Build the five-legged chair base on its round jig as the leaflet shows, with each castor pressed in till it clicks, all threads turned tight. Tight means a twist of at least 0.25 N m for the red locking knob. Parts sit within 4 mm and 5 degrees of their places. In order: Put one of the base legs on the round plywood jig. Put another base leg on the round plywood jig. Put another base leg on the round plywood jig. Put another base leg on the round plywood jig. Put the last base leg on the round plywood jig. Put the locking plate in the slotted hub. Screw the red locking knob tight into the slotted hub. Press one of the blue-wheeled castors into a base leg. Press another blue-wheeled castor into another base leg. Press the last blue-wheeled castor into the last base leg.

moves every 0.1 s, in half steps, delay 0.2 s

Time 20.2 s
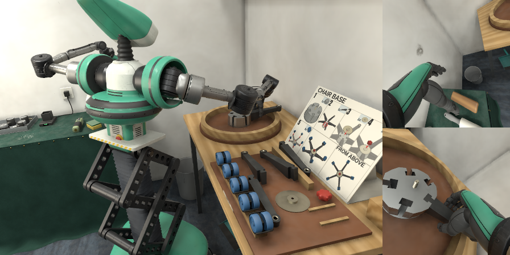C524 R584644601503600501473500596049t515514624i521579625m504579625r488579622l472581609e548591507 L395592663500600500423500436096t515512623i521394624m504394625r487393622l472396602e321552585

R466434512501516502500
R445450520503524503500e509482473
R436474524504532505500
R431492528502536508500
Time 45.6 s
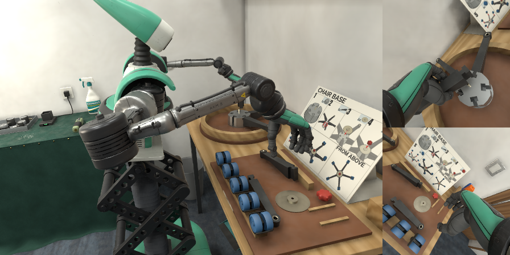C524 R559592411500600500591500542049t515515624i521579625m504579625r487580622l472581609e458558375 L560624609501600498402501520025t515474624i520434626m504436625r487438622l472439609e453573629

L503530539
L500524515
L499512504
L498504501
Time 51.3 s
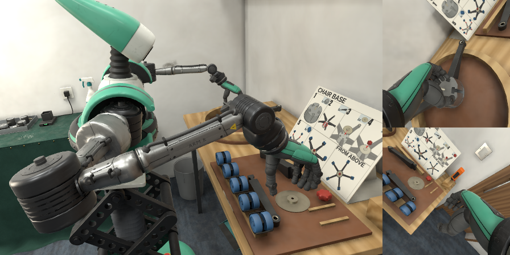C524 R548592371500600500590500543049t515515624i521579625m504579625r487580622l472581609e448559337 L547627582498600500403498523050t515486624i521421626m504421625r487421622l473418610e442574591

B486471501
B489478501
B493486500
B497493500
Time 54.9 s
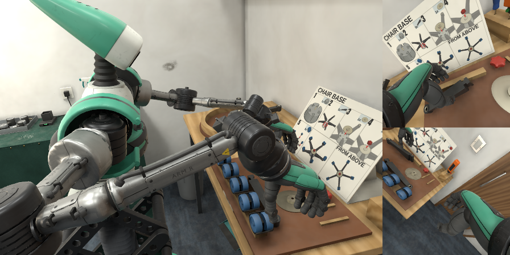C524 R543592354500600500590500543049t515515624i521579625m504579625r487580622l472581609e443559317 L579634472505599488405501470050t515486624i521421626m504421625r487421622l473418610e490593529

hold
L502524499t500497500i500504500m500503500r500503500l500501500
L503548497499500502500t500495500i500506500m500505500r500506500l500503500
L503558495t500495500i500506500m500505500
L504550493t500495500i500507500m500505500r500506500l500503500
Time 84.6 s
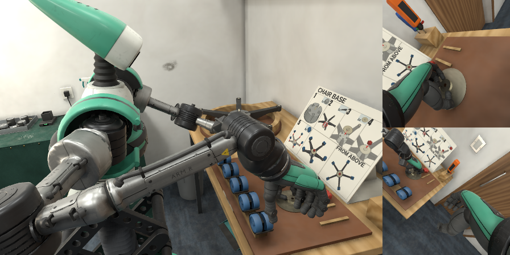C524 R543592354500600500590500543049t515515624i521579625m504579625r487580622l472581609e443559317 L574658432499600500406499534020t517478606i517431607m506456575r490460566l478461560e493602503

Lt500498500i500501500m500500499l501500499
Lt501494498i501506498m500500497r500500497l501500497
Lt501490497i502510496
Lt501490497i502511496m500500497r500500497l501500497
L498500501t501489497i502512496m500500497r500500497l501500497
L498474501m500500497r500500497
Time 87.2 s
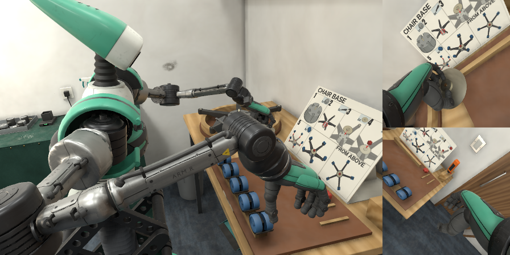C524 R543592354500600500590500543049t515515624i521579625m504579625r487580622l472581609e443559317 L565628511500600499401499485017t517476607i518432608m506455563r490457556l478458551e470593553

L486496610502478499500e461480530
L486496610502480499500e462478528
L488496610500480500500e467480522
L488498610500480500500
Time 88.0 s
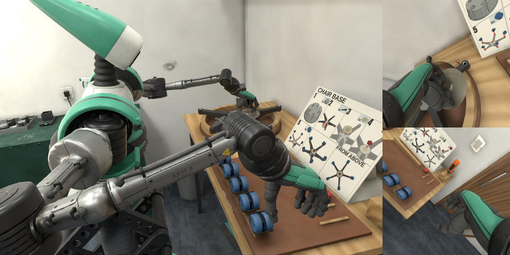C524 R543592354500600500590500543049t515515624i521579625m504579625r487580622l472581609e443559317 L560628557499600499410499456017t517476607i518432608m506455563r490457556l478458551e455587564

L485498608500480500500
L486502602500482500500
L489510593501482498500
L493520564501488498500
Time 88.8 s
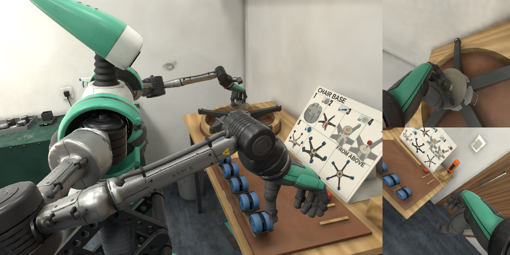C524 R543592354500600500590500543049t515515624i521579625m504579625r487580622l472581609e443559317 L556632595500600499423499436017t517476607i518432608m506455563r490457556l478458551e453586565

hold
hold
hold
L500500500498500499500
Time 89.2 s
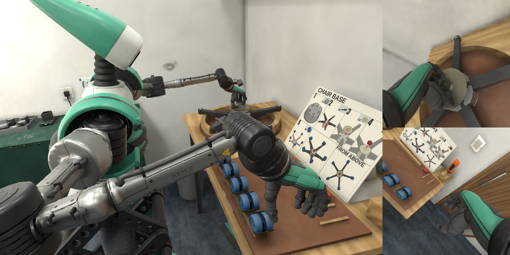C524 R543592354500600500590500543049t515515624i521579625m504579625r487580622l472581609e443559317 L556634595500600499424499435017t517476607i518432608m506455563r490457556l478458551e454586564

L498504501496500499500
L498510499
L498514499
L500520500
L500524500
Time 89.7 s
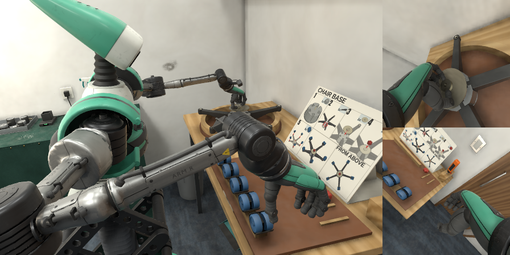C524 R543592354500600500590500543049t515515624i521579625m504579625r487580622l472581609e443559317 L556636595500600497424498435017t517476607i518432608m506455563r490457556l478458551e453586564

L500528500
L499528498
L499518498
hold
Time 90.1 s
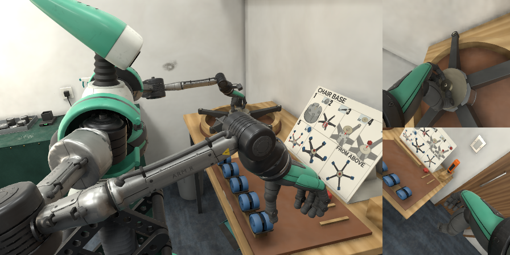C524 R543592354500600500590500543049t515515624i521579625m504579625r487580622l472581609e443559317 L556641595500600497424498435017t517476607i518432608m506455563r490457556l478458551e454588564

hold
Lt500494498i501506498
L500498500t500501500i500501500
Li500499500
Lt500502500i500498500
Lt500502500i500498500
Lt500503500i500497500
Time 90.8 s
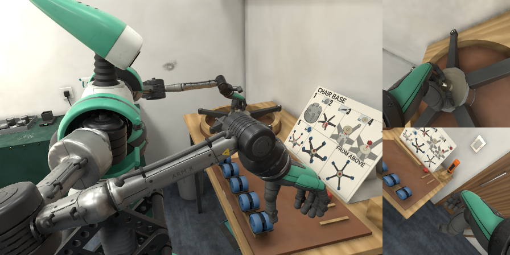C524 R543592354500600500590500543049t515515624i521579625m504579625r487580622l472581609e443559317 L556643595500600497424498435019t518477607i517431608m506455563r490457556l478458551e454588563

Lt498507500i499492500m500501504r500502504l501502502
Lt499505500m500502507r500501503l500501503
Lm500502507r500502507l500502505
Li499498500m500500506r500500504l500501504
L500484500m500499504r500500504l500500502
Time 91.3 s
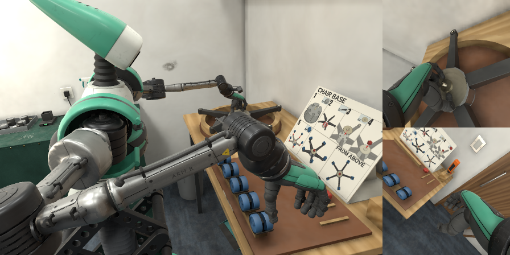C524 R543592354500600500590500543049t515515624i521579625m504579625r487580622l472581609e443559317 L556643595500600497424498435028t516483607i517424608m506457567r490458559l478460553e454588563

L500452500m500499503r500500502l501500502
L500430500r500500502
L499428498500502500500t499500500l500500502
L498448501r500501501l500500502
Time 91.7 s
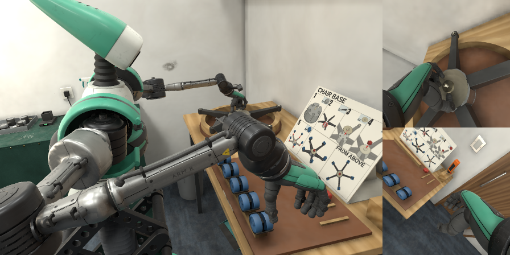C524 R543592354500600500590500543049t515515624i521579625m504579625r487580622l472581609e443559317 L556639595500600497424498435030t517484607i516422608m506457573r490459564l478460557e454587564

L500474500i500501500r500501501
Lr500501501
L500500500
hold
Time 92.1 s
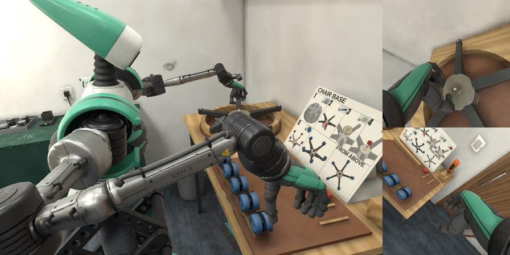C524 R543592354500600500590500543049t515515624i521579625m504579625r487580622l472581609e443559317 L556628595500600497423498436030t516484607i516422608m506456574r490460565l478461559e454584565

Lt500500501i500499502m500500501
Lt502504508i500493510m499499512r500501505l501501501
Lt502513515i502482516m498486535r499499525l502503513
Lt498523514i504478513m498463546r496473550l499491538
Lt499522507i505485506m499443535r497442548l493459546
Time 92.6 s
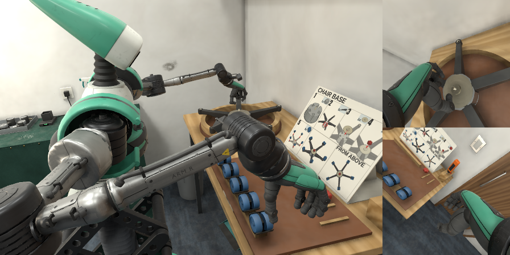C524 R543592354500600500590500543049t515515624i521579625m504579625r487580622l472581609e443559317 L556628595500600497423498436032t516485610i516420612m506457578r490460567l479461560e454584565

Lt501514501m500459515r499443526l492436526
Lt500506499i502496499m500476501r501467505l492449503
Lm500489499r501484498l500477494
Lr500491498l501491495
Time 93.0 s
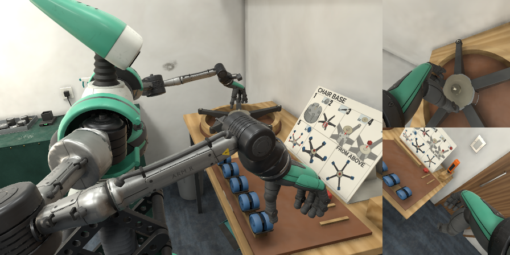C524 R543592354500600500590500543049t515515624i521579625m504579625r487580622l472581609e443559317 L556628595500600497423498436095t516510624i521398625m504404626r487410624l473422610e454584565

L504500484t499494501i500506501m500507500r500503499l501506503
L509504458500498500500t499489501i500512501m500511500r500511499l500510505
L511506430500496500500t499487501i500512501m500511500r500511500l500511504
L514508411502494499500t500487500i500511500m500511500r500511500l500504502e507506496
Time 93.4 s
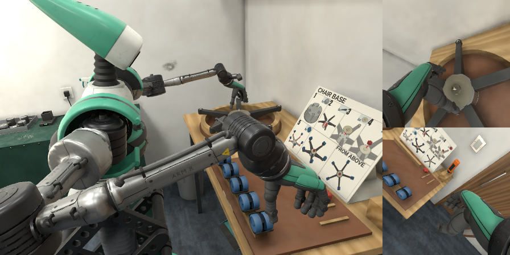C524 R543592354500600500590500543049t515515624i521579625m504579625r487580622l472581609e443559317 L556628594500600497423498436096t516510624i521396625m504396626r488397622l472400605e454584565

L517508399t500498500i500501500m500501500r500505500
L518508397502496501500t500491501i500504500m500503500r500505500l500502500
L518510397501496502500t500495500m500504500
L519508399500494500500t500497500r500503500
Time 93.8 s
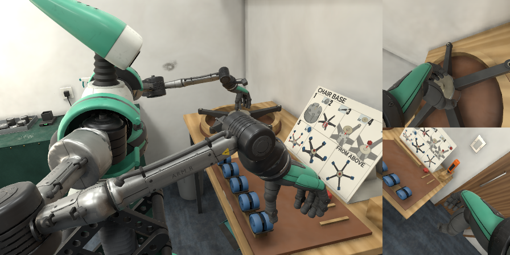C524 R543592354500600500590500543049t515515624i521579625m504579625r487580622l472581609e443559317 L559630577501600498425500433071t515496624i521410626m504410626r488411622l472410609e455586564

L516508410t500502500i500499500m500500499
L513508428502496501500t500492500i500505500m500502500
L509504452t500499500i500501500
L504500478t500498500i500501500m500502500
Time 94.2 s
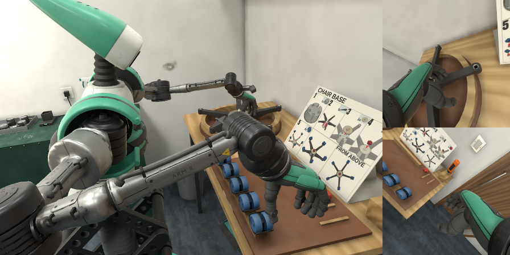C524 R543592354500600500590500543049t515515624i521579625m504579625r487580622l472581609e443559317 L563632556501600499428500431065t515492625i521413626m504413625r488414622l472412609e461590559

Lt500503500i500500499m500501500
Li500501500
hold
hold
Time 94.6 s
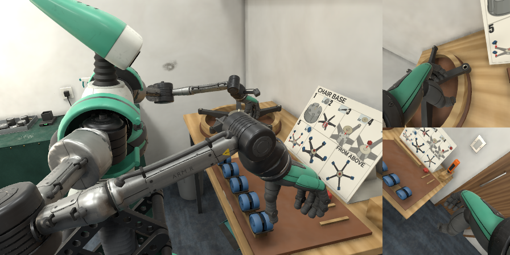C524 R543592354500600500590500543049t515515624i521579625m504579625r487580622l472581609e443559317 L564632549500600500429500430060t515489625i521415625m504415625r488414622l472412609e464592557

L500500500
B500500494
B499501484
B499502472
B499504461
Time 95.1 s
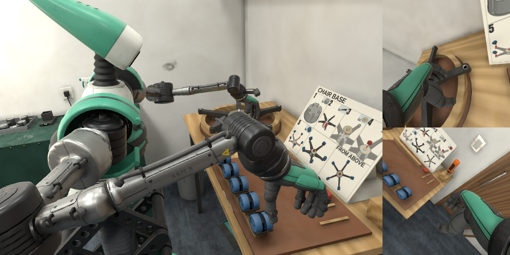C524 R543592353500600500590500543049t515515624i521579625m504579625r487580622l472581609e442559317 L564632549500600500428500430061t515491625i521415626m504415625r488414622l472412609e465592557

B499505450
B498505441
B498505433
B498506427
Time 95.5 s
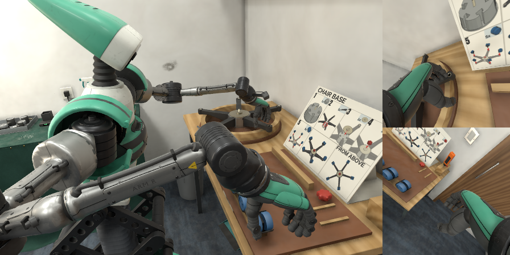C524 R532592342500600500595500533049t515515624i521579625m504579625r487580622l472581609e428559317 L574632535500600500421500439061t515491625i521415626m504415625r488414622l472412609e476592554

B498507422
B497507420
B497507419
B498507420
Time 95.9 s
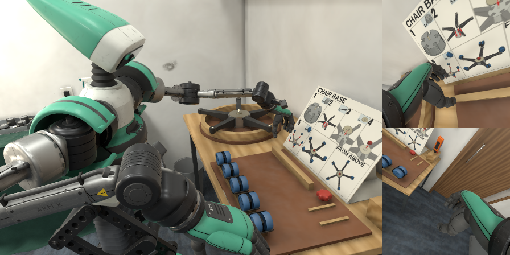C524 R508592325500600500599500512049t515515624i521579625m504579625r487580622l472581609e401559322 L589632504500600500410500456061t515491625i521415626m504415625r488414622l472412609e497592543

B498507422
B498506427
B498506434
B498505442
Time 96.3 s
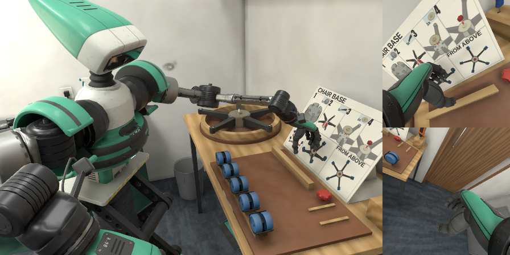C524 R477592313500600500599500489049t515515624i521579625m504579625r487580622l472581609e373559334 L598632468500600500402500478061t515491625i521415626m504415625r488414622l472412609e518592527

B498504452
B499503462
B500503473
B500501485
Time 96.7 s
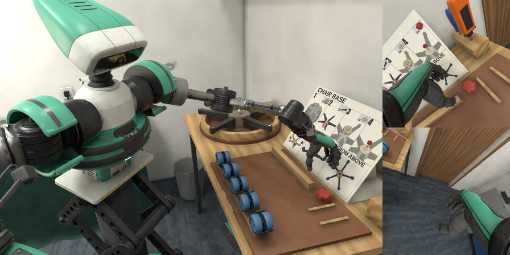C524 R453592308500600500596500472049t515515624i521579625m504579625r487580622l472581609e354559347 L599632441500600500400500496061t515491625i521415626m504415625r488414622l472412609e530592513

hold
hold
hold
L499518498
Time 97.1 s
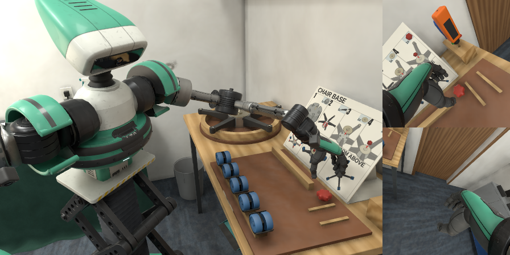C524 R446592308500600500594500467049t515515624i521579625m504579625r487580622l472581609e349559352 L599632432500600500400500501061t515491625i521415626m504415625r488414622l472412609e533592508

L499534496
L498536494
L500524494500502500500
L499514498
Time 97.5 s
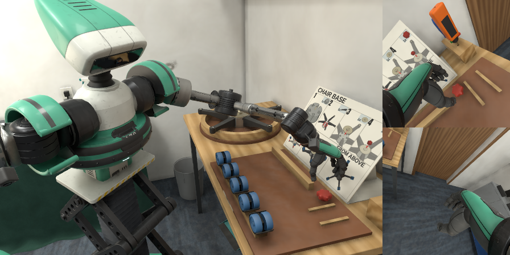C524 R446592307500600500594500467049t515515624i521579625m504579625r487580622l472581609e349559352 L598636432500600500400500501061t515491625i521415626m504415625r488414622l472412609e533593507

L498508501
hold
L500500500
hold
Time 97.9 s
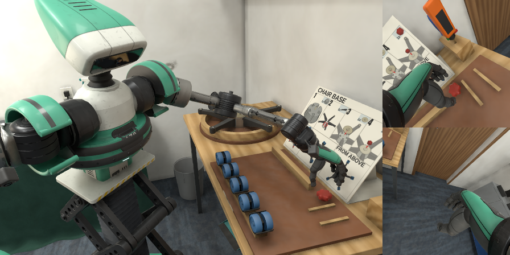C524 R446592307500600500594500467049t515515624i521579625m504579625r487580622l472581609e349559352 L598640431500600500400500502061t515491625i521415626m504415625r488414622l472412609e532594507

hold
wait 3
L501498498
hold
hold
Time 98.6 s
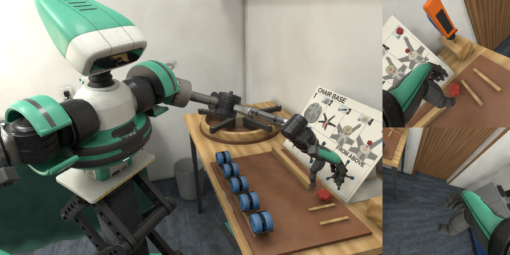C524 R446592307500600500594500467049t515515624i521579625m504579625r487580622l472581609e349559352 L598640431500600500400500502061t515491625i521415626m504415625r488414622l472412609e532594507

hold
L503524503t500498500i500504500m500505500r500505500l500506500
L504548505501500502500
L503560503i500504500m500505500r499505500l500506500
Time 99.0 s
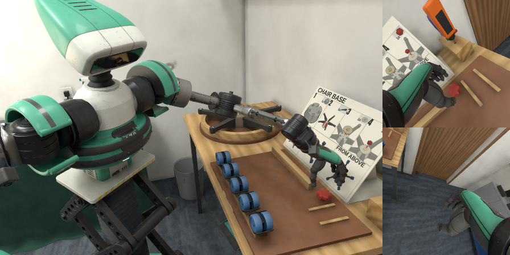C524 R446592307500600500594500467049t515515624i521579625m504579625r487580622l472581609e349559352 L599640431500600500400500502061t515491625i521416626m504415625r488415622l472413609e532594506

L502552501t500497500i500505500m500505500r499505500l500506500
L500532500i500505500m500505500r500505500l500506500
Lt500497500i500505500m500505500r500505500l500506500
Lt500496500i500506500m500505500r500505500l500506500
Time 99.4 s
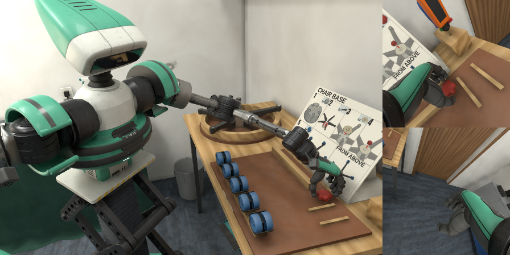C524 R446592307500600500594500467049t515515624i521579625m504579625r487580622l472581609e349559352 L599651431499600500400499502051t515488625i521422626m504423625r487422622l472422609e531598506

Lt500496500i500506500m500505500r500505500l500506500
Lt500495500i500506500m500505500r500505500l500505500
Lt500494500i500507500m500505500r500505500l500505500
Lt500498500i500504500m500501500r500505500l500505500
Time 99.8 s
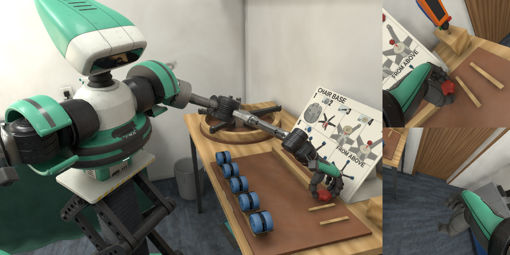C524 R446592307500600500594500467049t515515624i521579625m504579625r487580622l472581609e349559352 L599652431499600500400499502040t515484625i521429626m504429625r487428622l472430609e531598505

Lt501482496i500509497m500504498r500506500l500502500
Lt503465489i499517494m500508496r500504500
Lt505454481i499523491m500513495
Lt505457482i499525491
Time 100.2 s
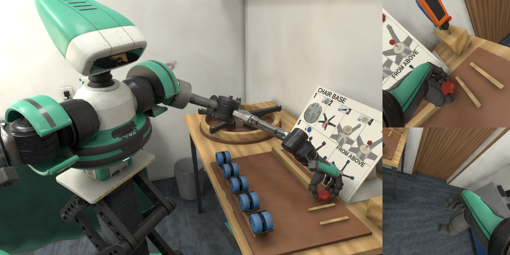C524 R446592307500600500594500467049t515515624i521579625m504579625r487580622l472581609e349559352 L599652431499600500400499502035t515481625i521431626m504430625r487435622l472434609e531598506

Li499528490m501517494r500502500l501502500
L498494501i498528490
L498468501
L495436504
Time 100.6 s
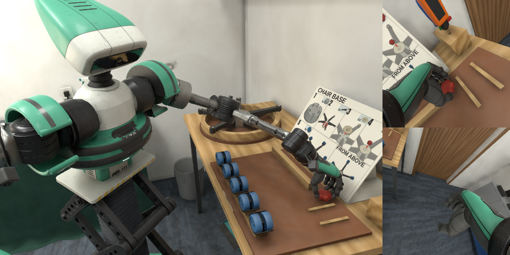C524 R446592307500600500594500467049t515515624i521579625m504579625r487580622l472581609e349559352 L599652431499600500400499502033t515478624i524431626m504429625r487437622l472435609e531598506

L485412513500498500500e509468523
L471404523500494500500e507464531
L453414538500488500500e498468544
L438432551500484500500e491474555
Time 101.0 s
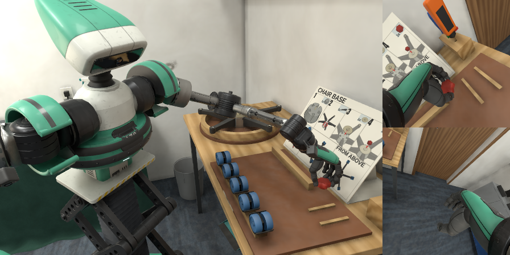C524 R446592307500600500594500467049t515515624i521579625m504579625r487580622l472581609e349559352 L597638433500600500400500500033t515478624i523431626m505429625r487438622l473436609e532595508

L426456561500482500500e483476563
L420474562501482502500e478476567
L429488556501484502500
L446496545501488502500
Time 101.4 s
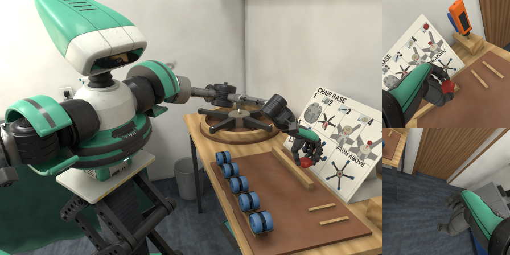C524 R446592307500600500594500467049t515515624i521579625m504579625r487580622l472581609e349559352 L584625444501600500401501489033t515478624i523431626m505429625r487438622l473436609e530589520

L470500525501492502500
hold
Lt506458483
hold
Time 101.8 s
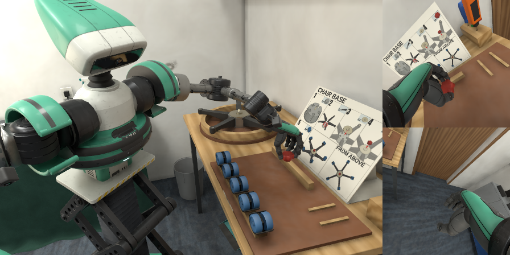C524 R446592308500600500594500467049t515515624i521579625m504579625r487580622l472581609e349559352 L574624452501600499402501482033t515478624i523431626m505429625r487438622l473436609e526585529

hold
B499504504
B496511512
B494520521
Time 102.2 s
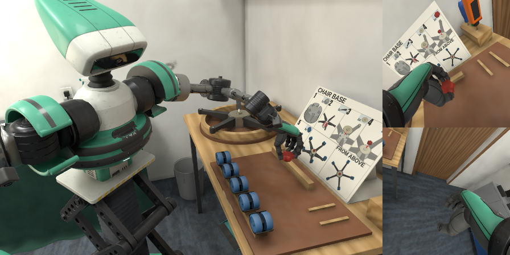C524 R446592307500600500594500467049t515515624i521579625m504579625r487580622l472581609e349559352 L574624452500600500402500481033t515478624i523431626m505429625r487438622l473436609e526585529

B491527529
L502502508 B489534537
B486540544
B484545549
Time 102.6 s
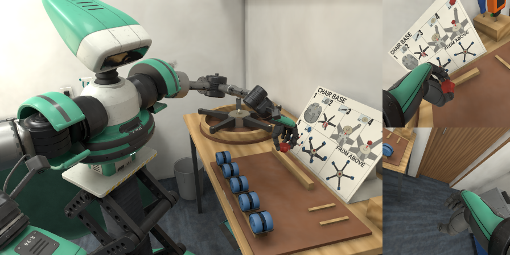C524 R459592318500600500596500474049t515515624i521579625m504579625r487580622l472581609e357559355 L577624471500600500403500475033t515478624i523431626m505429625r487438622l473436609e524585542

B483548553
B482550556
B481551557
B482551557
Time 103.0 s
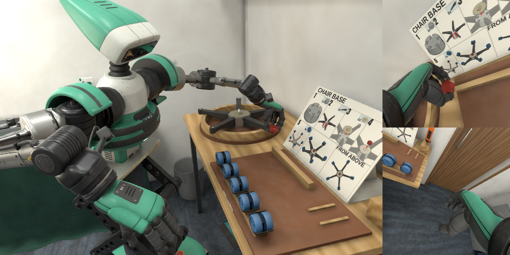C524 R482592344500600500599500488049t515515624i521579625m504579625r487580622l472581609e375559365 L577624512500600500408500461033t515478624i523431626m505429625r487438622l473436609e515585574

B483550555
Lt507458482i497528489 B484547552
B485542547
B487536540
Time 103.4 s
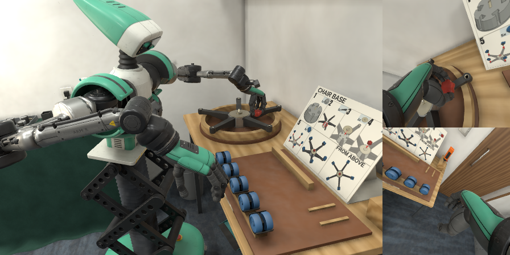C524 R504592377500600500600500504049t515515624i521579625m504579625r487580622l472581609e395559380 L570624558500600500416500446033t516478624i523431626m505429625r487438622l473436609e499585609

B490530533
Lt502458482 B493523525
B495515517
Lt500458483i500528490 B497507508
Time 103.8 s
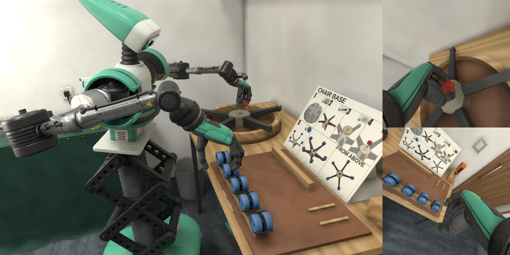C524 R516592401500600500599500516049t515515624i521579625m504579625r487580622l472581609e408559393 L561624589500600499422500437033t520478624i520431626m504431625r487438622l473436609e483585632

hold
hold
hold
hold
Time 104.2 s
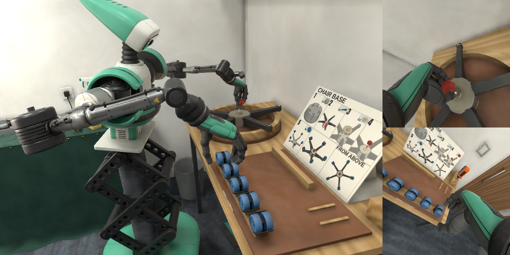C524 R517592406500600500598500518049t515515624i521579625m504579625r487580622l472581609e411559396 L559624594500600500423500436033t518478624i520431626m504430625r487438622l473436609e478585638

Lt500458482
hold
hold
L496508499
